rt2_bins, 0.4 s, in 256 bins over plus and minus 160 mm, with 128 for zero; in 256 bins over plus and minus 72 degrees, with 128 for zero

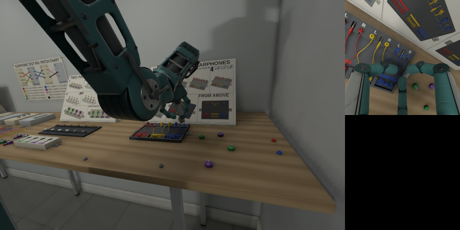R 344 390 57, 20 22 -96, 85 -53 5, 22, tips 0 -20 136, 17 10 137, -17 10 136. Base. Camera 195 -172 255, 20 93 -30, 97 -24 -10

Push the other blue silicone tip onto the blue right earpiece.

0 161 84 134 118 87 178 217 128 128 128 128 128 128 128 128 128 128 128 128
